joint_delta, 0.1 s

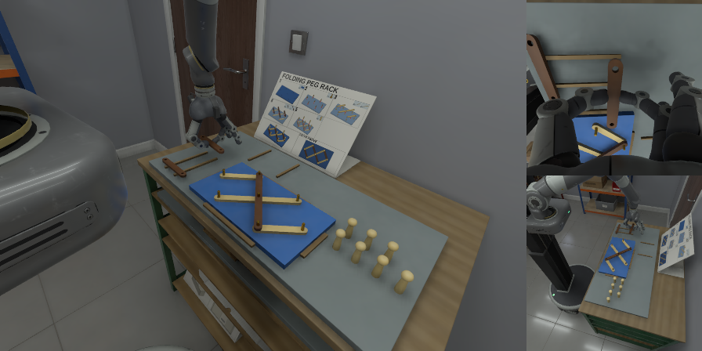R joints -11 62 24 86 -51 44 56, 610 287 79, 5 -1 -100, 98 -21 5, 13, tips 0 -20 157, 30 99 175, 0 16 159, -30 97 176. Torso joints 925. Base. Camera 67 -306 493, 69 46 -56, 59 -80 6

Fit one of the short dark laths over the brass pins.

R539459488568515466545487t500512493i500497501m500479488r500499500 B500500500
